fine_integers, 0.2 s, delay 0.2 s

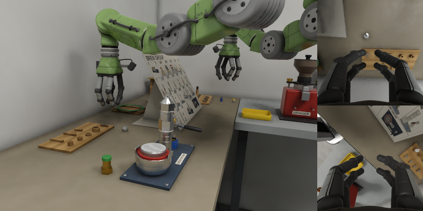R 404 -424 170, 0 0 -100, 90 -43 0, 31, tips 18 -23 146, 18 24 147, -18 24 147, -18 -24 147. L 606 107 106, -1 1 -100, -32 95 1, 19, tips 19 17 146, 18 -17 147, -18 -18 146, -18 17 147. Base. Camera -9 682 287, 57 -79 -22, -81 -59 3
40382,-42446,16987,26585,16726,28,3122,1828,-2344,14647,1842,2378,14680,-1842,2362,14666,-1842,-2378,14678,60596,10732,10580,5022,-30970,-131,1860,1859,1737,14648,1842,-1723,14657,-1842,-1751,14643,-1842,1740,14665,0,0,0

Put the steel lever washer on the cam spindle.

40377,-42453,16981,26595,16732,29,3131,1823,-2357,14648,1842,2370,14697,-1842,2332,14658,-1842,-2371,14683,62084,10057,7082,5038,-31056,-63,1890,1858,1751,14650,1842,-1791,14670,-1842,-1785,14654,-1842,1780,14691,3,-11,0
